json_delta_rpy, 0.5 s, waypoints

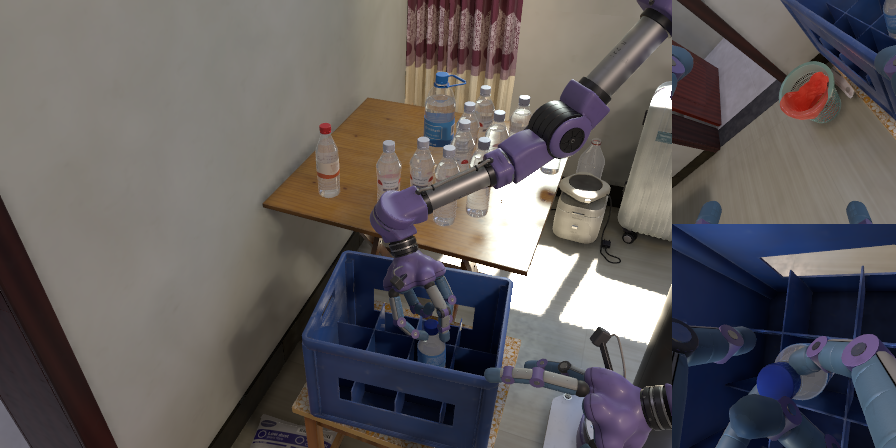R 637 -104 695, -11 58 -81, 15 -79 -59, 2, tips 0 -47 179, 21 -1 173, 0 -26 113, -20 -2 172. L 638 238 836, 66 -52 -54, -60 -80 2, 195, tips 0 110 179, 110 0 179, 0 -110 179, -110 0 179. Camera 1063 703 1674, -21 -77 -60, -95 30 -5

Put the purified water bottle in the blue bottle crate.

{"right": {"position": {"x": -2.0, "y": -0.3, "z": -3.4}, "rotation": {"roll": -0.2, "pitch": 0.1, "yaw": -0.1}, "thumb": {"thumb_x": 0.0, "thumb_y": -0.2, "thumb_z": 0.0}, "index": {"index_x": 8.7, "index_y": 0.7, "index_z": -1.5}, "middle": {"middle_x": 0.0, "middle_y": 0.1, "middle_z": 0.8}, "ring": {"ring_x": -8.6, "ring_y": 0.5, "ring_z": -1.5}}, "left": {"position": {"x": 0.2, "y": 0.0, "z": -0.1}}}
